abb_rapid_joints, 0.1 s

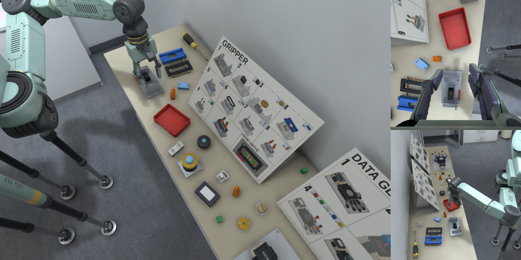R joints -94 104 73 122 63 89 37, 571 148 144, 5 -16 -99, -94 -35 1, 56. Torso joints 618. Base. Camera 593 -456 784, 12 48 -87, 97 -23 0
MoveAbsJ [-93.6,104.1,73.0,122.2,62.8,88.8,37.3], vmax, fine, tool0;
g_MoveTo 56.4;
Set_torso [617.7];
Set_base [0.0,0.0,0.0];

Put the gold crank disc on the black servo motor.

MoveAbsJ [-86.1,107.4,73.5,124.7,61.8,85.1,25.8], vmax, fine, tool0;
